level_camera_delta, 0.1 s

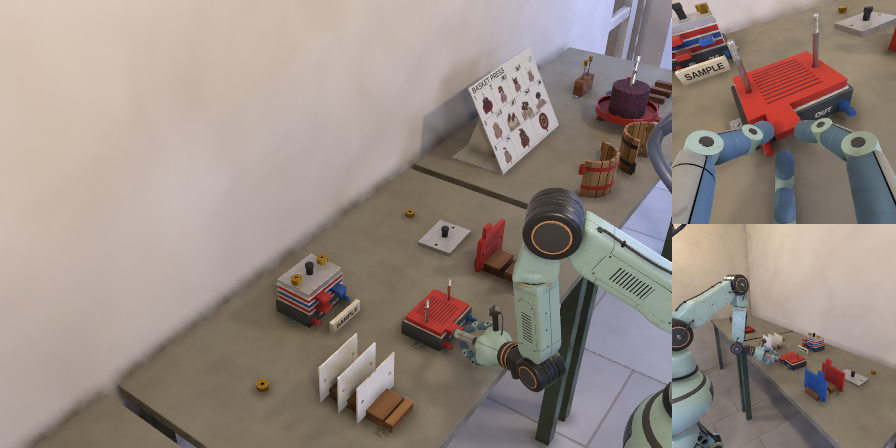R 268 1214 1284, -48 37 79, 78 59 20, 23, tips 0 -19 146, 17 9 146, -18 11 147. Base. Camera 1269, -1 57 82, 100 2 0

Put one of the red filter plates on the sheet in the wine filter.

R504499495500500500499t500500500i500500499m500500500 B500500500
